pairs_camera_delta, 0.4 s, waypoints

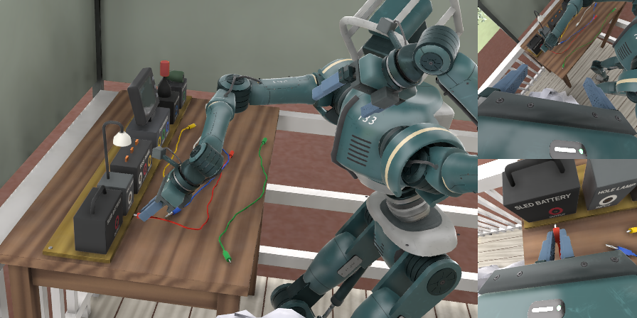R -219 128 1546, -70 60 38, 9 -45 89, 11. L 189 -103 1187, -58 33 75, 81 22 54, 110. Base. Camera 1747, 7 -88 -46

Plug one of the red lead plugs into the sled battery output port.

R: position x=-19 y=+18 z=+15 rotation rx=-0.1 ry=+1.8 rz=+0.6 grip=-11 | L: position x=+0 y=+0 z=+0
